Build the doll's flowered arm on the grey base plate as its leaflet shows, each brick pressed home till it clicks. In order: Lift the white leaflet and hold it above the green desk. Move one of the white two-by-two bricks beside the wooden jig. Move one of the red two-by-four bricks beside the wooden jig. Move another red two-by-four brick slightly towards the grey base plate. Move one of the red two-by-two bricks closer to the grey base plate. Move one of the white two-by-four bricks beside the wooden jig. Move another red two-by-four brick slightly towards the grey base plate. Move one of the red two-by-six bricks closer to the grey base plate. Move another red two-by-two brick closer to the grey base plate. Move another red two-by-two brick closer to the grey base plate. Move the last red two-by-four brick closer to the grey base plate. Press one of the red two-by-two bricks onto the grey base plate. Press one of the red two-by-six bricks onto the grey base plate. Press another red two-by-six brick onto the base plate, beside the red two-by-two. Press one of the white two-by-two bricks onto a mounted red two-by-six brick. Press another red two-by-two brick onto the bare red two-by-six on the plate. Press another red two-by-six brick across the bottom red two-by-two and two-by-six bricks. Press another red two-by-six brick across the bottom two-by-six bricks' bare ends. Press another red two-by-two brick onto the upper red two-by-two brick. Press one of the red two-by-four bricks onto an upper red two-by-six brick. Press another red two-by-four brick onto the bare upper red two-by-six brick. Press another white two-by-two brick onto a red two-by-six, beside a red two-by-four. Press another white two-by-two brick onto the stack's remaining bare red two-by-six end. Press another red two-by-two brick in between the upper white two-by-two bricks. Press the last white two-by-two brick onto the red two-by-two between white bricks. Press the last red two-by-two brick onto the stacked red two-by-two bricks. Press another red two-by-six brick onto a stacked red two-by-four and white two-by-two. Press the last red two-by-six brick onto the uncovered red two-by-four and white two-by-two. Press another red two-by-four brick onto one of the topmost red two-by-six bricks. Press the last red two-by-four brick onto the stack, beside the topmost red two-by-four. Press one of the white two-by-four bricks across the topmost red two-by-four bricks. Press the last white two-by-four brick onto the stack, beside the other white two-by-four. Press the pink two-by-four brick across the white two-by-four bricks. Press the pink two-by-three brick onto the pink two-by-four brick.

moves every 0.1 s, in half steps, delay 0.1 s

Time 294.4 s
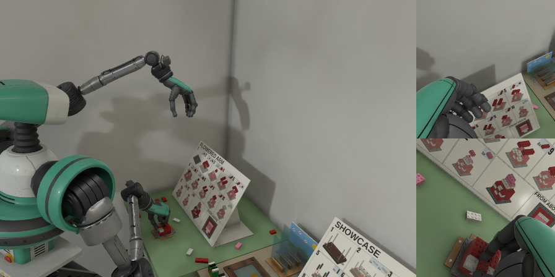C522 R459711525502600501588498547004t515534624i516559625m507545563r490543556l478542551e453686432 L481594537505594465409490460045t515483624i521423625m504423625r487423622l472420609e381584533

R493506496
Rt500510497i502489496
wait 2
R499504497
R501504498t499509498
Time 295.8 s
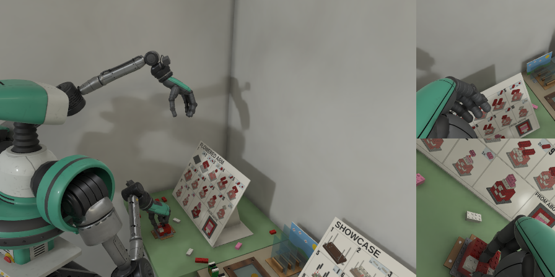C522 R460711525501600500588499547005t515531625i516557624m507545563r490543556l478542551e453686432 L481594537505594465409490460045t515483624i521423625m504423625r487423622l472420609e380584533

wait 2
R501504498t500507499i501496499
R498502496t500500501i500500499
Rt500499500i500501499
R498500499t500498500i500501500
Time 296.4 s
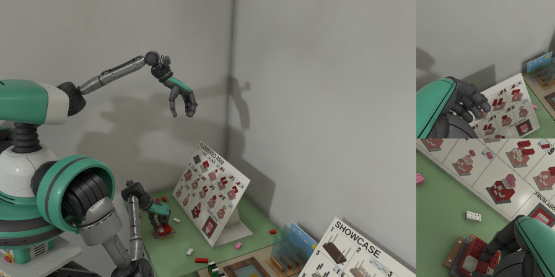C522 R460712525501600500588499547007t515530625i516559624m507545563r490543556l478542551e453686432 L481595538505593465409490460045t515483624i521423625m504423625r487423622l472420609e381584533

R500496500t500498499i500502500
R500490500t500497500i500503500
R500480500t500496500i499506501m500498503r500498504l501498502
R502472501501500498500t500498500m500499503r500499503l500499503
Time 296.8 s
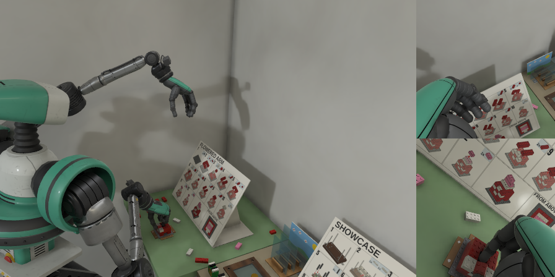C522 R460710525501600500588499547011t515527625i516562625m507545564r490543557l478541552e453686432 L481594537505594465409490460045t515483624i521423625m504423625r487423622l472420609e381584533

R510472503504500493500i499504501m500499507r500498507l501498506
R517476506507500485500m500501505
R517484506508500484500m500500503r500500504l500500502e516492496
R513490506508500486500m500500502r500500502l500500502
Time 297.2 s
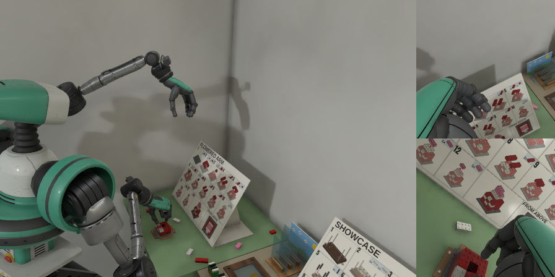C522 R463705526510599504588489547014t515526625i515566626m507544570r490541563l479539557e455685433 L481595537505594465409490460045t515483624i521423625m504423625r487423622l472420609e380584533

Rm500500502r500500502
hold
Rm499500502l501500501
Rm499500502r500499501
R500502500
R498512499m500500502
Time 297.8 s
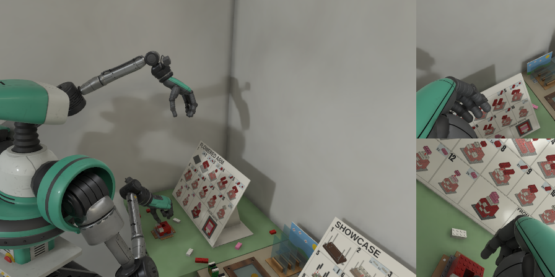C522 R464704526513599507587486547014t515526625i515566626m506544573r490540566l479539559e456685432 L481595537505593465409490460045t515483624i521423625m504423625r487423622l472420609e380584533

R497522501501500498500
R497526501
R500526500
R504536498
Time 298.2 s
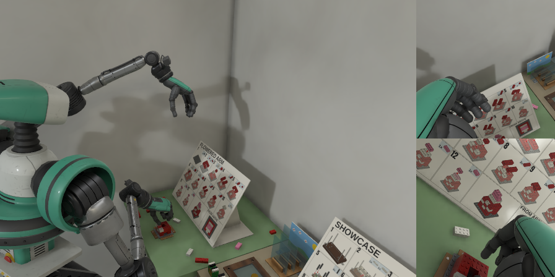C522 R463707527513599508587484546012t514528624i515566626m506543574r490540566l479539559e455685431 L481594537505594465409490460045t515483624i521423625m504423625r487423622l472420609e380584533

R507542497
R508542498t503497501
R510538499
R510520499t504494503
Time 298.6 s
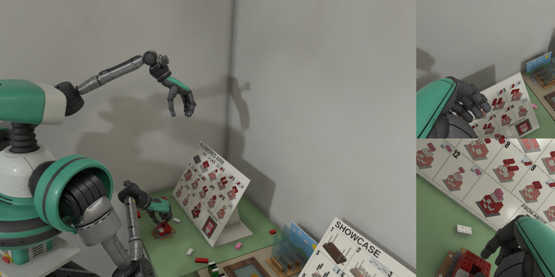C522 R462707526513599508587485547009t513531622i515566626m506543574r490540566l479539559e455685431 L480594537506594465409491460045t515483624i521423625m504423625r487423622l472420609e380584533

R509502501t504493503
R511500504t503493503
R512508503t503494502
R510524499t503497501
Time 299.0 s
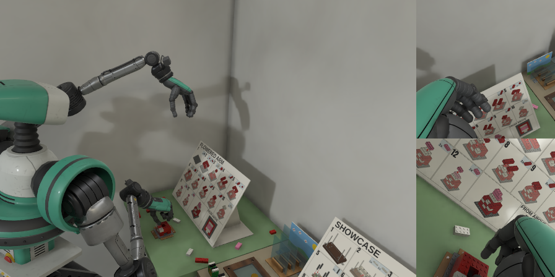C522 R464707527513599507587486547014t515526625i515566626m506543574r490540566l479539559e455685431 L481595538505593465409490460045t515483624i521423625m504423625r487423622l472420609e381584533

R507540497
R507544497t502501501e503498488
R508540498t503500501e504498489
R509524501e503498495
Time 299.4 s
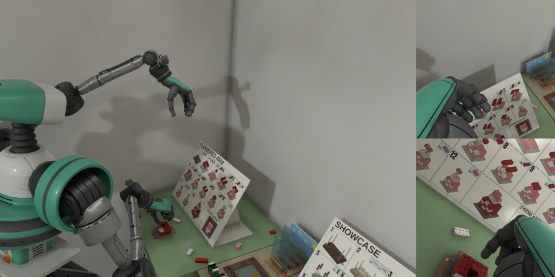C522 R464707527512599508587485547014t515526625i515566626m506543574r490540566l479539559e456685431 L479594536506594465409491460045t515483624i521423625m504423625r487423622l472420609e380584533

R506508501
R500506500t502499501
R493512496t501501500
R494528494
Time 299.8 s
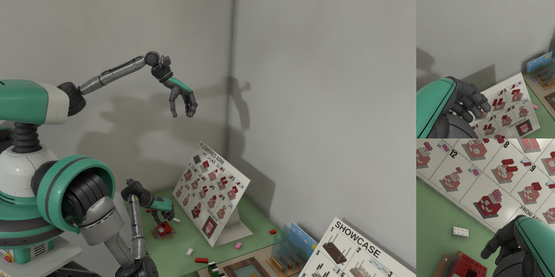C522 R465706527512599507587486547016t516525626i515566626m506543574r490540566l479539559e456685431 L481595538505593465409490460045t515483624i521423625m504423625r487423622l472420609e381584533

R499542497t501501500
R504544498t502499500
R508538498
R509520501t503494502
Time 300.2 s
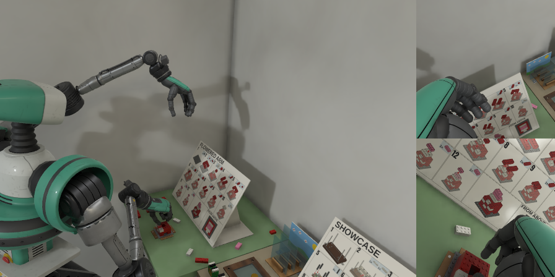C522 R463707526513599508587485547009t514531623i515566626m506543574r490540566l479539559e455685430 L479594536506594465409491460045t515483624i521423625m504423625r487423622l472420609e380584533

R508500502t503493502
R506488501t502493502
R504480500t502494501
R501482498501500498500t499499500
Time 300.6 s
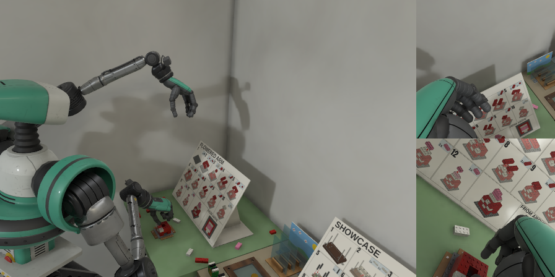C522 R464706526513599507587486547015t517525625i515566626m506543574r490540566l479539559e456685432 L481595538505593465409490460045t515483624i521423625m504423625r487423622l472420609e381584533

R498492499500500500500t498502500
hold
hold
hold
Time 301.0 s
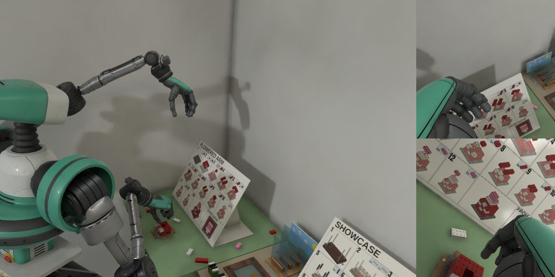C522 R464704526513599507587486546014t515526625i515566626m506543574r490540566l479539559e456685432 L481594537505594465409490460045t515483624i521423625m504423625r487423622l472420609e380584533

hold
R493500500486500496500t500503499i500498499
R487502502472500492500t501512497i502489497m500500499r500501499l500500499
R485502505465500493500t500503500i500498500m500501500r500501500l500500501
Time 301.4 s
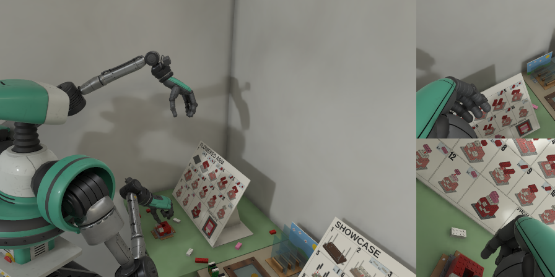C522 R463704526515599500587487547012t515528624i515565625m506543574r490540566l479539559e455685437 L481594537505594465409490460045t515483624i521423625m504423625r487423622l472420609e380584533

R485506505463500492500t500508498i501493498m500500499r500500499l500499500
R485508505463500492500t502520493i503482493m500500497r500500497l500500498
R486508503466502491500t500502500i500499500m500499500r500499500l501500500e439516547
R490510501466502491500t501508497i501494498m500500499r500500499l500501499e399526540
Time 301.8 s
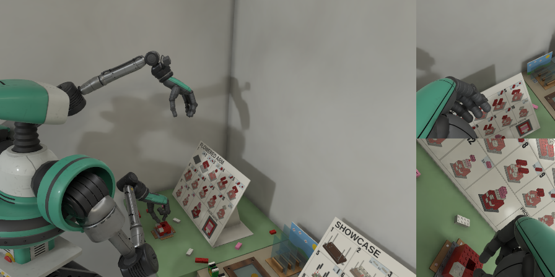C522 R461705526521594474587494549000t516542621i518552622m506544572r490540564l479539558e450686449 L481595538505594465409490460045t515483624i521423625m504423625r487423622l472420609e380584533

R489514498466502494500t499490503i498510503m500500502r500500502l500500502e402520532
R493508500480500495500l500500501e444508520
R497504501492500498500
Ri499503501
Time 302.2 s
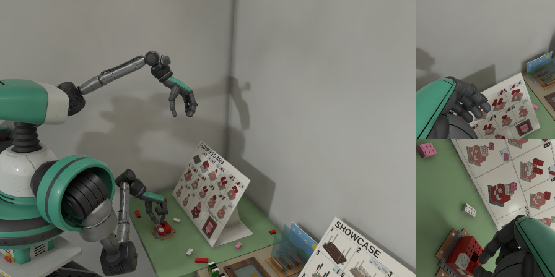C522 R459707526523587457587501549002t515535624i516560624m506544574r490540566l479539559e437688454 L481594538505594465409490460045t515483624i521423625m504423625r487423622l472420609e380584533

R501500498
Rt500499500
hold
R497502501
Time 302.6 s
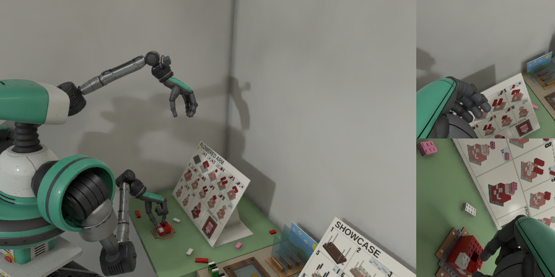C522 R459707525524587457587501549007t515531624i515563625m506544574r490540566l479539559e436688454 L481594537505594465409490460045t515483624i521423625m504423625r487423622l472420609e380584533

R497510501
R497514501
R497514501
R497512501
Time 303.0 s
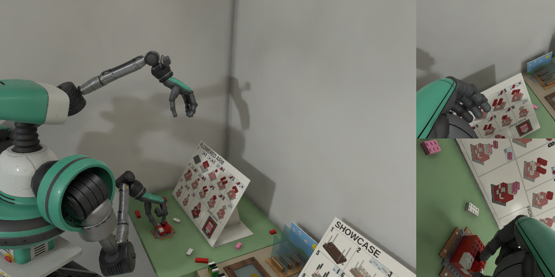C522 R459709526524587457587501549007t515531624i515563625m506544574r490540566l479539559e436689453 L481595537505594465409490460045t515483624i521423625m504423625r487423622l472420609e380584533

R500508500501498498500
R500504500
R500502500500500500500
hold
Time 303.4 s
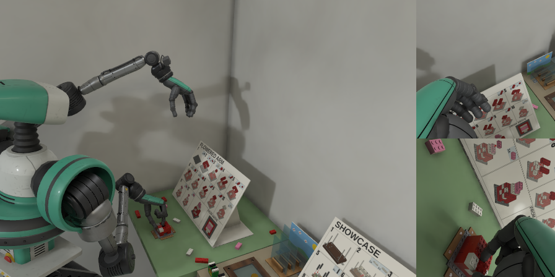C522 R458711526525587457587500549007t515531624i515562625m506544574r490540566l479539559e436689453 L481594537505594465409490460045t515483624i521423625m504423625r487423622l472420609e380584533

hold
Rt500505500i501496500
hold
Rt500505500i501495500
Rt500502499i500497499
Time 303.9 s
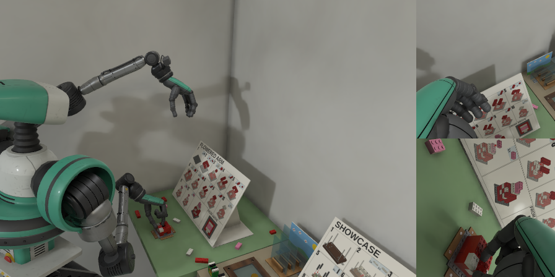C522 R458710526524587457587500549004t515533625i516561626m506544574r490540566l479539559e436689453 L481595537505594465409490460045t515483624i521423625m504423625r487423622l472420609e380584533

Rt500506498i501493498m500500498r500500499l500500499
Rt501511496i502489496m500500497r500500497l500500497
Ri502489496m500500497l501500497
Rt501512496i502488496m500500497r500500497
Rt501511497m500500497r500500497l501501498
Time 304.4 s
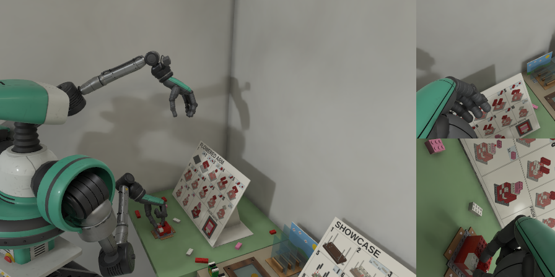C522 R458710526524587457587500549003t515535624i516560625m506544571r490540563l479539557e436689453 L481595537505594465409490460045t515483624i521423625m504423625r487423622l472420609e380584533

Rm500500497l500500498
Rm500500497r500500497l500500498
Rm500500497r500500497l500500498
hold
Rt500506498i501494498m500500499r500500499
R500500500t500499500i500499500m500500502r500500502l500500501
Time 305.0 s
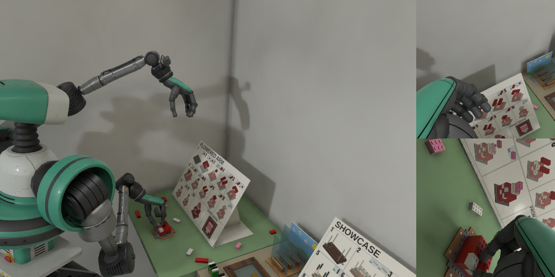C522 R458710526524587457587500549004t515534624i515561625m507544567r491540559l479540553e436689453 L481595537505594465409490460045t515483624i521423625m504423625r487423622l472420609e380584533

Ri500501500m500500502
R501502498t500499500i500501500
hold
R501502498
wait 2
Rt500501500
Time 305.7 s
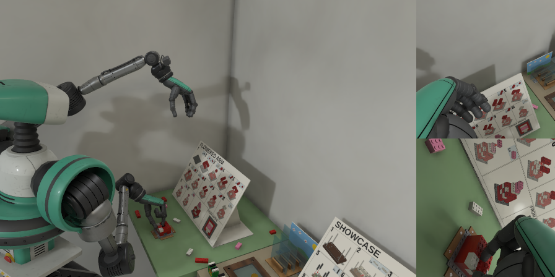C522 R459711525524587457587500549006t515532624i515562625m507544568r491540561l479540554e436689453 L481595537505594465409490460045t515483624i521423625m504423625r487423622l472420609e380584533

Rt500504499i500497499m500499506r500500505l500499505
Rt500508498i501492498m500499503r499501503l500500503
Rt501510497i502490497m500500498r499501499l500501499
Rt501506499i501494499m500500497r500500497l501501497
Rt500504499i500496499m500500497r500500497
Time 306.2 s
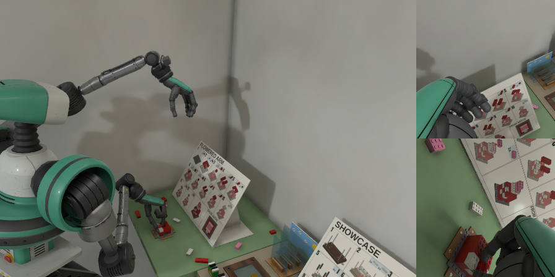C522 R459711525524587457587500549003t515534624i516560625m507543569r490540561l479540555e436689452 L481595537505594465409490460045t515483624i521423625m504423625r487423622l472420609e380584533

Rt500505499m500501498r500501498l500501498
Rt500506498i501495498r500501498
Rt500504499i500496499
Ri501496499
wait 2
R500498500
R500494500
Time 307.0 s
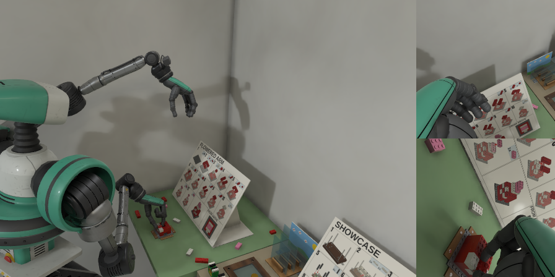C522 R459711525524587457587500549004t515533624i516561625m507544567r490541559l478541553e436689453 L481595537505594465409490460045t515483624i521423625m504423625r487423622l472420609e380584533

R500490500
R500488500503500502500
R501488498514500508500
R503490495524500514500
